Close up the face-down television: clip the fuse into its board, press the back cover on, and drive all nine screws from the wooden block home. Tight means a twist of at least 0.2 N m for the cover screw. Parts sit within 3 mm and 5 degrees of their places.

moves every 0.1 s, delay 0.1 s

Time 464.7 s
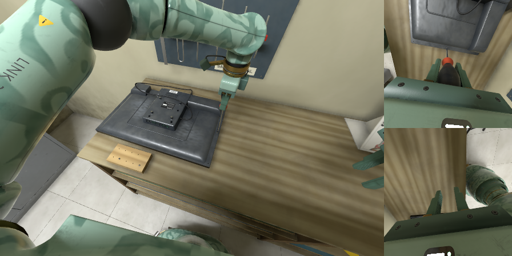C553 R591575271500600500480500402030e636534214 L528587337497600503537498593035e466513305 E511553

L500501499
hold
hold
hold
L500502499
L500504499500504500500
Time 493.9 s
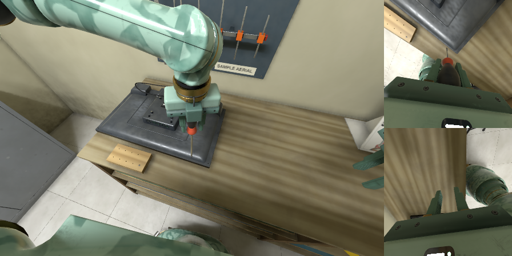C553 R591575270500600500480500402030e635534214 L505577303500600505598499518035e435504307 E511553

L533508498500478499500
L516510500501479499500
L505506501501486499500
hold
hold
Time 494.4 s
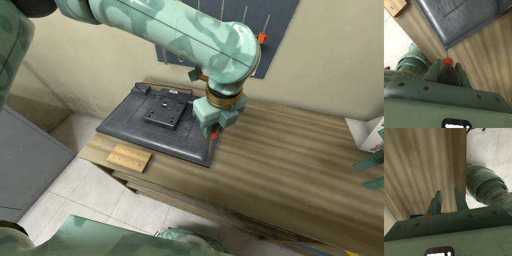C553 R591575270500600500480500402030e636534214 L514580302500600505590498544035e446503306 E511553

hold
hold
hold
L499499499
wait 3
L501504497
L502508494
L502508495
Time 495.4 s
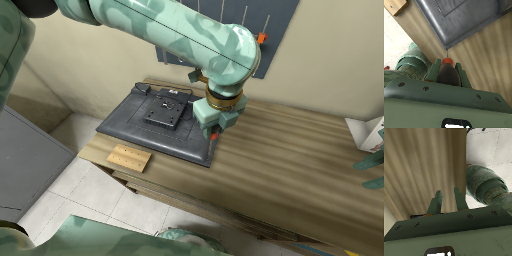C553 R591575270500600500480500402030e636534214 L515582301500600505590498544035e447503306 E511553

L501506498
L500505499
L499505500
L500504500
L500503500
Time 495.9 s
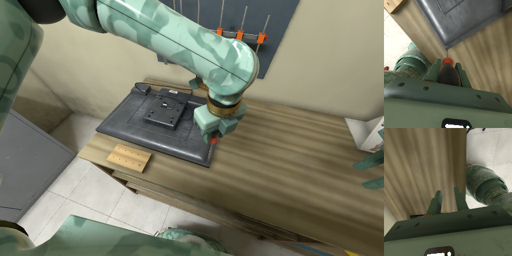C553 R591575270500600500480500402030e635534214 L515585301500600505590498544035e447505307 E511553

Le500505502
hold
hold
L499501500
hold
L499498500
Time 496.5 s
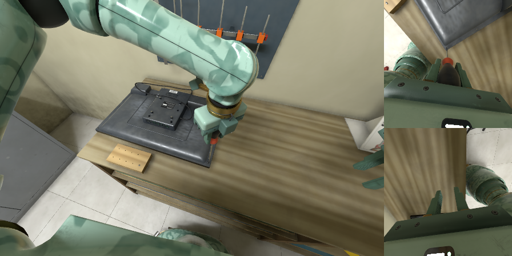C553 R591575270500600500480500402030e635534214 L515585301500600505590498544035e447506307 E511553

L499496500
L500495500
L500497499
L500500499
L500502500
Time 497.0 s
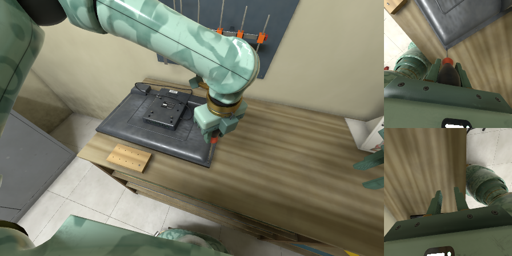C553 R591575270500600500480500402030e635534214 L515584301500600505590498544035e447505307 E511553

L499503500
L499503499
hold
hold
L500501500
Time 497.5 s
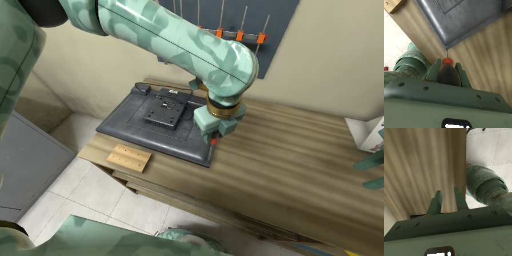C553 R591575270500600500480500402030e636534214 L515585301500600505590498544035e447506307 E511553

hold
hold
L499498499
L499496499
L500495500
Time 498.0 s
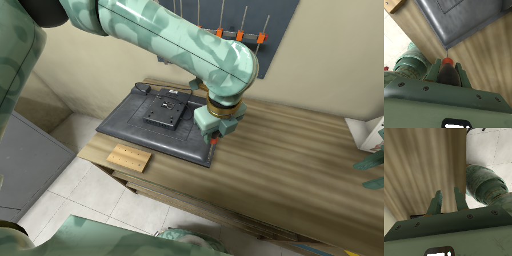C553 R591575270500600500480500402030e635534214 L515585301500600505590498544035e447505307 E511553

L500497500
L500500500
L500502499
L500503499
L499503499
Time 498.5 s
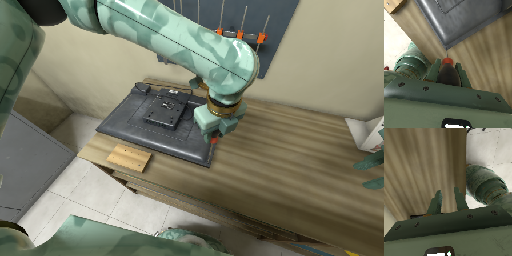C553 R591575270500600500480500402030e635534214 L515585301500600505590498544035e447506307 E511553

hold
L500500500
hold
hold
L500503499
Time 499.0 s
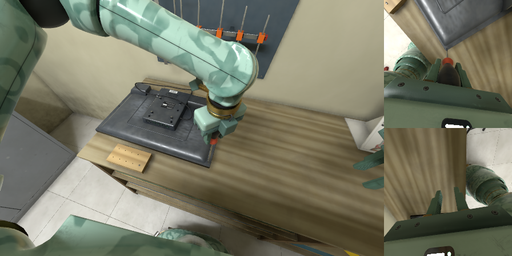C553 R591575270500600500480500402030e635534214 L515586301500600505590498544035e447506307 E511553

L499505499500504500500
L500504500500524500500
L500504500500546500500
L500504500500558500500
L500504500499561500500
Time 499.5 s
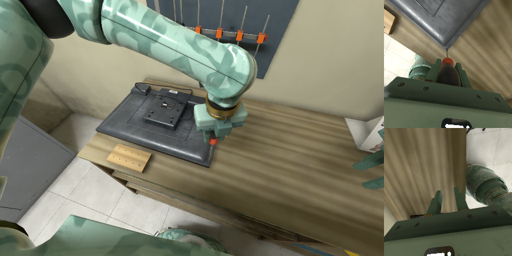C553 R591575270500600500480500402030e636534214 L515586301502600505600498492035e445513310 E511553

L500504499499560500500
L500504499500561500500e493532507
L500504498500561500500e494533506
L500504499499562500500
L499504499499562500500
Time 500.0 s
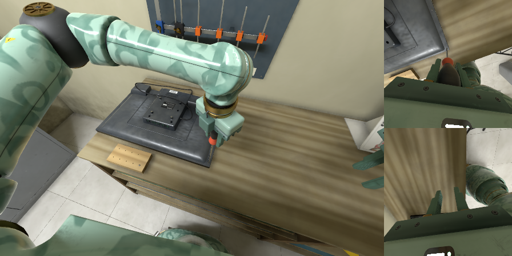C553 R592575271500600500480500402030e636535214 L516586301505600501540499409035e442527313 E511553

L499504499499561500500
L499504498499562500500
L499504498499562500500e502529501
L499504498499562500500e505529500
L499504498499561500500e506526499
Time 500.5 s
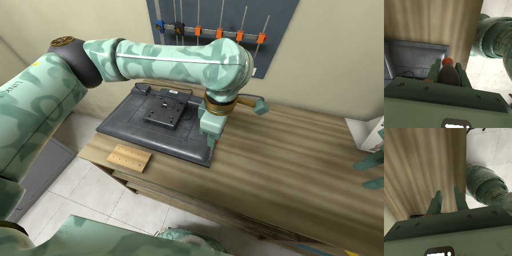C553 R591575270500600500480500402030e636534214 L515586300502600496438499421035e443538314 E511553

L499504498499561500500e507523498
L498504498499562500500e507523497
L498504499499561501500e508523496
L498504499499561501500
L499504500499561501500
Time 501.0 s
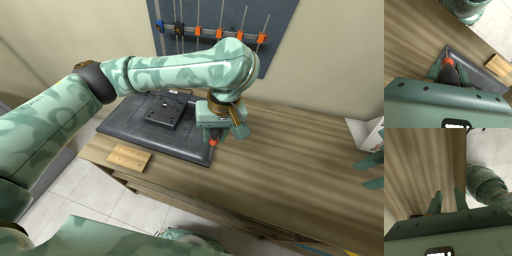C553 R591575271500600500480500402030e635535214 L515586300497600497402498517035e446548312 E511553

L499504500499562500500e504509498
L499504501499561500500e501503499
L499504501499561500500e500501500
L499504501499561500500e500503500
L499504500499562500500e501505499
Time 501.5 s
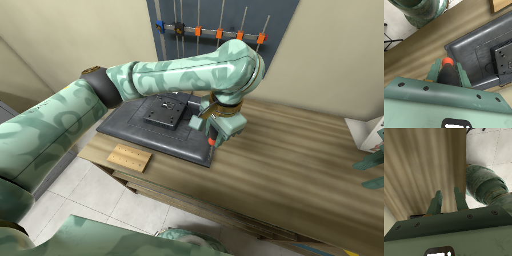C553 R591575271500600500480500402030e635535214 L515586301495600501469498595035e448549312 E511553

L499504500500561500500e499507499
L499504500500557501500e499507499
L500504500499538501500e499506499
L500504500499516501500e499504499
L499504500e499503499
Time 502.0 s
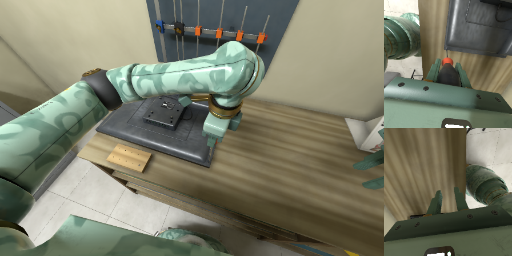C553 R591575271500600500480500402030e636534214 L515586301497600504543497590035e448551312 E511553

Le499503500
hold
hold
L499500499
L499496499500497500500
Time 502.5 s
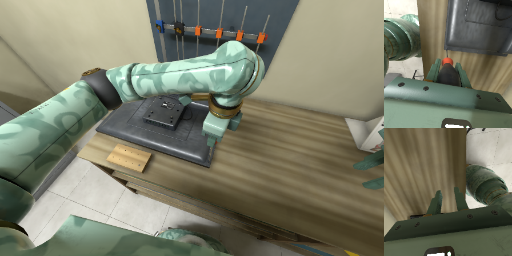C553 R591575270500600500480500402030e635534214 L515586301497600504543498590035e448550312 E511553

L499495499500477500500
L499497499500454500500
L499499499500442500500
L500499499500441500500e497477502
L500498499500440500500
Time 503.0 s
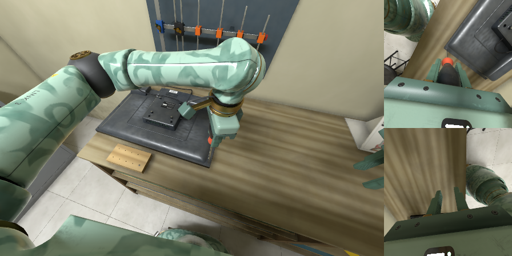C553 R591575270500600500480500402030e635534214 L515585300495600501469498595035e447540313 E511553

L500499498500441500500
L500499499501441500500
L500499499501440500500
L500499499500441500500
L500499499500440500500
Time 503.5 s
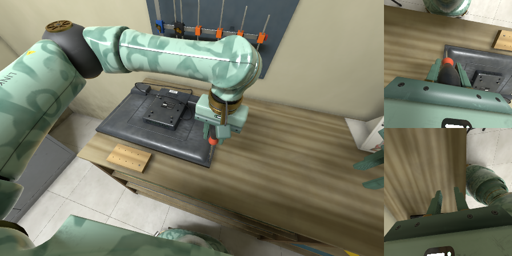C553 R591575270500600500480500402030e635534214 L515585300497600496402498518035e445528313 E511553

L500499499500441500500
L501499499500441500500e497482497
L501499499500440500500
L501499499500440500500
L500499500500440500500
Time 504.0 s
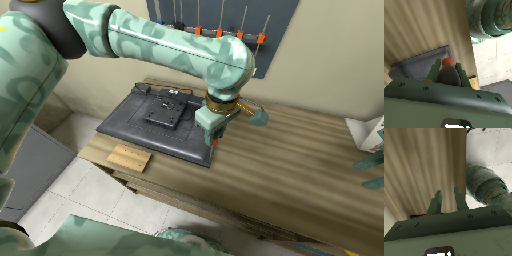C553 R592576271500600500480500402030e636535214 L515586300502600496438498422035e444517311 E511553

L500499500500440500500
L500499500500440500500
L501499500500440500500
L500499501500440500500
L499499501500441500500
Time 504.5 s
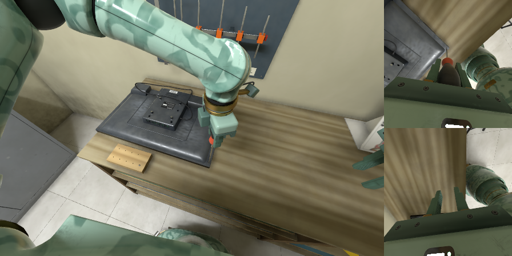C553 R591576271500600500480500402030e635534214 L515586300505600500540498408035e446504307 E511553

L499499500500440500500
L499499500500441500500e516471481
L499499500500440500500
L499499500500440500500e516478482
L499498500500440500500e511489490
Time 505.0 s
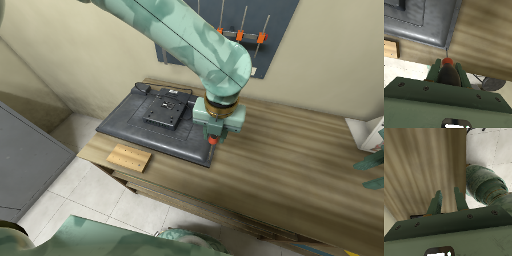C553 R591575270500600500480500402030e635534214 L515586301502600504600498492035e453490297 E511553

L499499500500444500500e509492492
L499500500501465500500
L499501499501486500500
L500502499
L500502500
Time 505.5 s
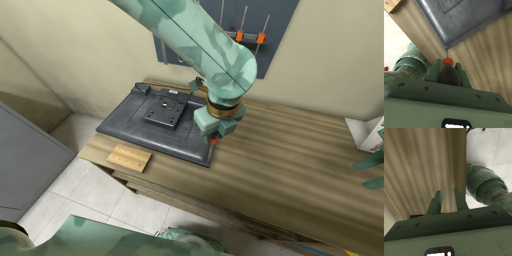C553 R591575271500600500480500402030e635534214 L515586301500600505590498544035e457488295 E511553

L500502500
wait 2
L499499500
L499497500
hold
L501499499
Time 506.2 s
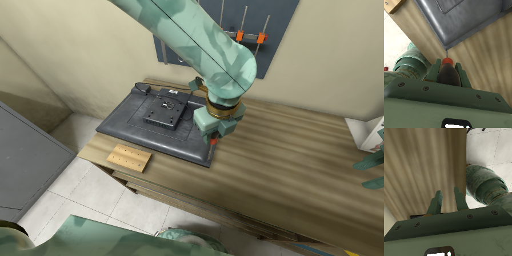C553 R591575270500600500480500402030e635534214 L515586301500600505590498544035e456488295 E511553

L501502499
L501503500
hold
hold
hold
L499502499
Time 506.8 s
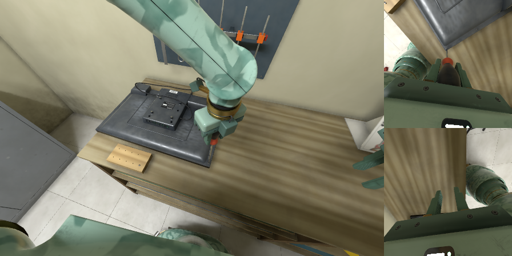C553 R592575271500600500480500402030e635534214 L515587301500600505590498544035e457488295 E511553

L499504499500504500500
L500504499500524500500
L500504500500547500500
L500504500499560500500
L500504500499562500500
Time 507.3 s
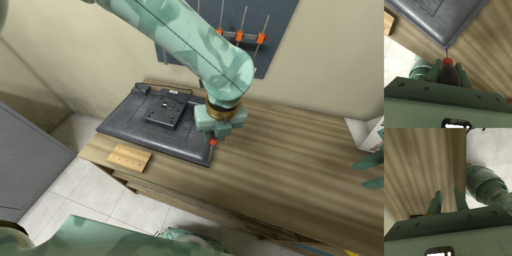C553 R592575271500600500480500402030e636535214 L515587301502600505600498491035e452495301 E511553

L500504499499562500500
L500504499499563500500
L500504499499562500500
L500504499499563500500
L499504499499563500500
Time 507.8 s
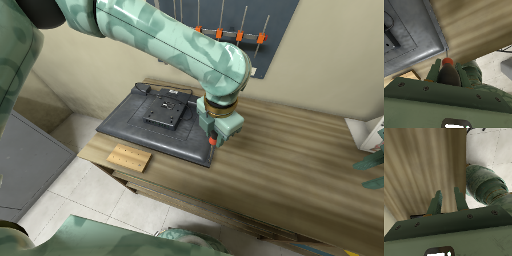C553 R592575271500600500480500402030e636535214 L516587300504600500537498407035e445510309 E511553

L499504499499563499500
L499504498499562499500
L499504498500563500500
L499504499500563500500
L498504500499562500500
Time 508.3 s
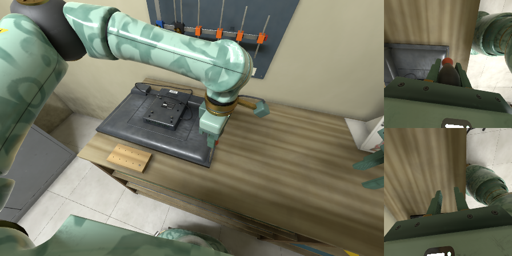C553 R591575271500600500480500402030e635535214 L516587300502600496433498426035e443523313 E511553

L498504500499563500500
L498504499500563500500
L499504499500563500500
L499504500500563500500
L499504500499563500500
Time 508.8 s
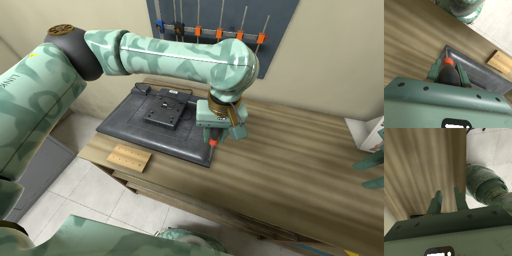C553 R591575271500600500480500402030e635535214 L515587300496600497404497527035e445533313 E511553

L498504501499563500500
L498504501499563500500
L499504501500563500500
L499504501500563500500e504531497
L500504501500559500500
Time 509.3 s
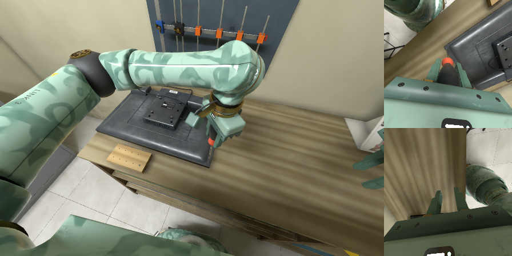C553 R591575271500600500480500402030e635535214 L515586301495600502481497598035e447545313 E511553

L500500501500538500500
L500496500500511499500
L499496499500479499500
L499497499500454500500
L499498499500441500500
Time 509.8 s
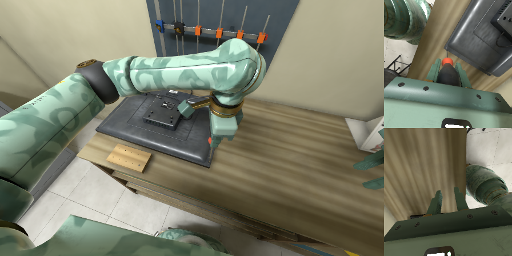C553 R591575270500600500480500402030e636534214 L515585301495600502481498598035e447543313 E511553

L500498499500439500500e495477502
L500499498500438500500
L500499498500438500500
L500499499500439500500
L500499499500440500500
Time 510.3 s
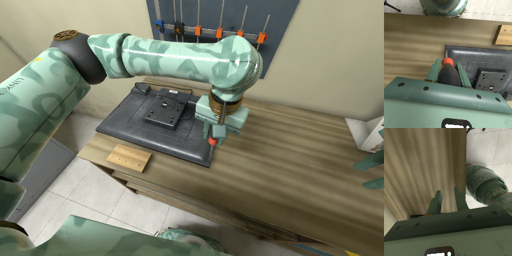C553 R591575270500600500480500402030e635534214 L515585300497600496404498527035e445531313 E511553

L501499499500439500500
L501499499500438500500
L501499500500438500500
L501499500500439500500
L500499500500439500500
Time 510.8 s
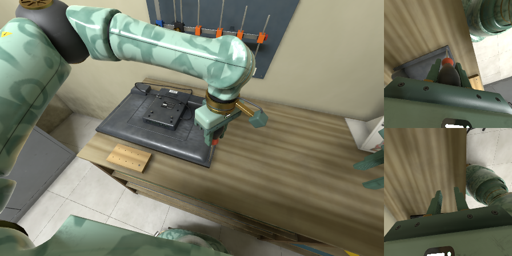C553 R591575270500600500480500402030e636534214 L515585300502600495433498426035e443519312 E511553

L500499500500439500500
L500499500500438500500
L500499500500438500500
L500499500500439500500
L500499500500439500500
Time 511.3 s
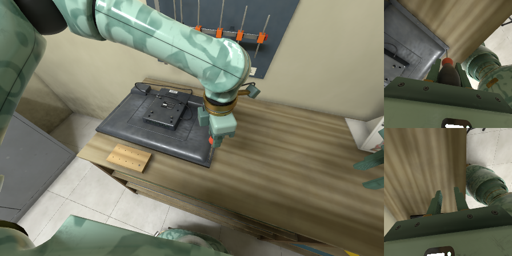C553 R591575270500600500480500402030e635534214 L515586300505600500536498407035e445506307 E511553

L500499500500439500500
L499499500500439500500
L499499501500438500500
L499499500500439499500
L499499500500438500500e517479482
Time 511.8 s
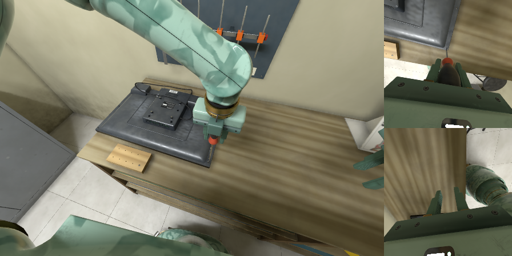C553 R591575270500600500480500402030e636534214 L515586301503600504600498491035e453492299 E511553

L498499500500443500500e513486487
L499500500500464500500
hold
L500502499
L499502500
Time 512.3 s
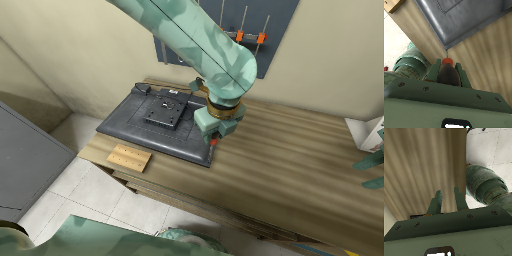C553 R591575271500600500480500402030e636534214 L515586301500600505590498544035e457489295 E511553

L499502499500500500500
L500500499
L500500499
hold
hold
L500502500
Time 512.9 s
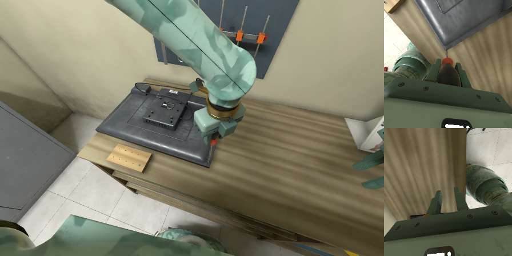C553 R592575271500600500480500402030e635534214 L515587301500600505590498544035e457489295 E511553

L500504500500504500500
L500504500500525500500
L500504499500547500500
L500504500499559500500
L500504500499562500500
